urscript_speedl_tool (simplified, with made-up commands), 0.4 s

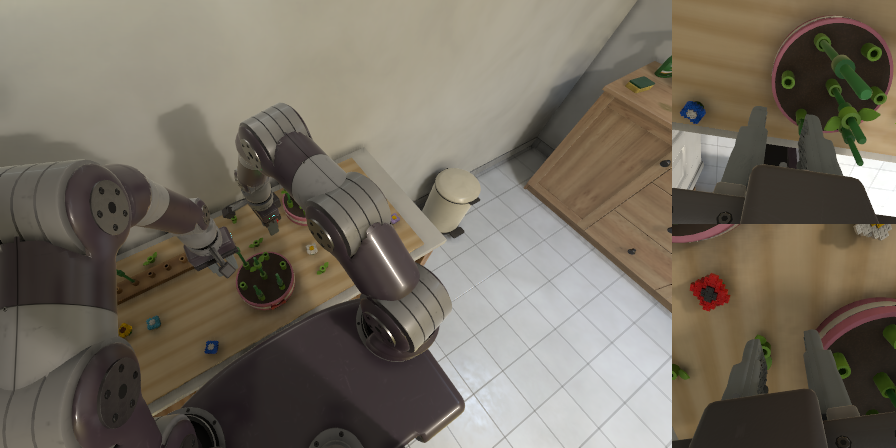R -196 766 464, 1 100 -1, 62 -1 -78, 32. L -271 684 298, 1 100 0, 86 -1 51, 28. Base. Camera 885, 0 85 52, 100 0 0

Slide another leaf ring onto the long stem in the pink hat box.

right: speedl(in_tool([-0.108, -0.079, 0.130, 0.00, 0.00, 0.00]), a=5)
right: rq_move(169)
left: speedl(in_tool([0.136, -0.201, 0.032, 0.00, 0.00, 0.00]), a=5)
left: rq_move(180)
set_base([0.000, 0.000, 0.000])
